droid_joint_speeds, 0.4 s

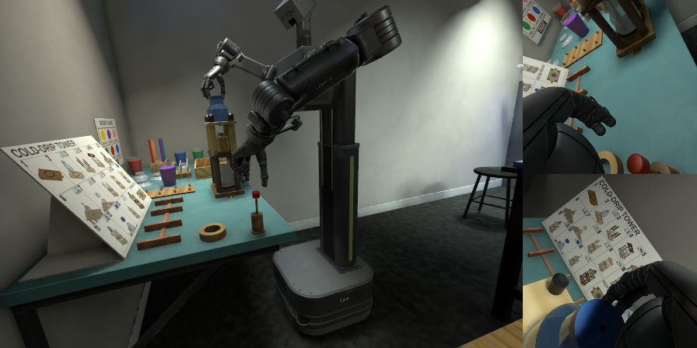R joints 121 24 -104 116 80 -64 75, 454 31 1122, -1 0 -100, 91 41 -1, 47, tips 14 8 105, 20 68 105, 4 67 105, -8 36 47, -18 35 43. L joints 91 82 -118 83 136 -54 -88, 431 446 880, 0 0 -100, -42 91 0, 64, tips 12 -1 105, 20 -77 106, 5 -77 106, -8 -33 55, -18 -33 50. Torso joints 742. Base. Camera 569 1002 1032, -27 -93 -24, -95 29 -7

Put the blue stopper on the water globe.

[0.00, 0.00, 0.00, 0.00, 0.00, 0.00, 0.00, 0.60, -0.003, 0.000, 0.000, 0.000, 0.000, 0.000, 0.000, 0.000, 0.000, 0.000, 0.000, 0.000, 0.000, 0.000, 0.000, -0.06, -0.02, -0.01, -0.03, 0.06, 0.05, -0.07, 0.35, 0.000, -0.017, 0.000, 0.000, 0.019, 0.000, 0.000, 0.021, 0.000, 0.000, 0.000, 0.000, 0.000, 0.000, 0.000, 0.000, 0.000, 0.000, 0.000]
